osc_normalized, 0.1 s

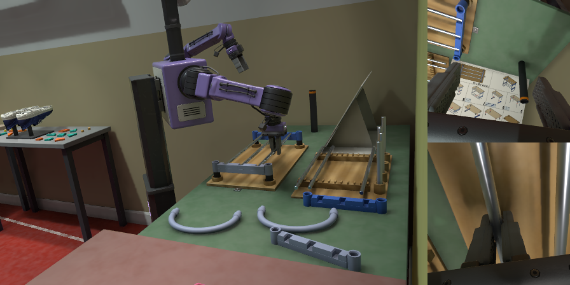R 384 -146 51, 2 1 -100, -74 68 -1, 14. L 425 276 371, 32 -22 -92, 56 83 0, 94. Base. Camera -215 -1535 543, 23 94 -27, 96 -27 -12

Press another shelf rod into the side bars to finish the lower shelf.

[0.000, 0.000, 0.000, 0.000, 0.000, 0.000, 0.40, 0.000, 0.000, 0.000, 0.000, 0.000, 0.000, -1.00, 0.000, 0.000, 0.000]
